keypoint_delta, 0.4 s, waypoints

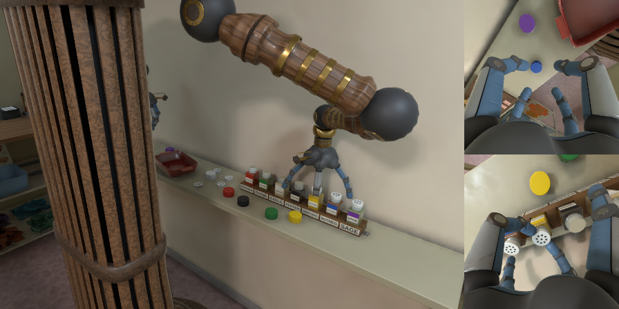R 316 570 1026, 0 100 1, 30 -1 95, 35, tips 0 -27 163, 117 0 177, 0 27 163, -116 0 176. L -443 496 1569, 0 100 0, 77 0 -64, 75, tips 0 47 179, 47 0 179, 0 -47 179, -47 0 179. Base. Camera 1531, 0 39 92, 100 -1 0

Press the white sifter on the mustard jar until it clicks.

R469483514496499489503499510t500494499i515500492m500506499r485500492 L498500499503499501504500502t500500500i500500500m500500500r500500500 B500500500
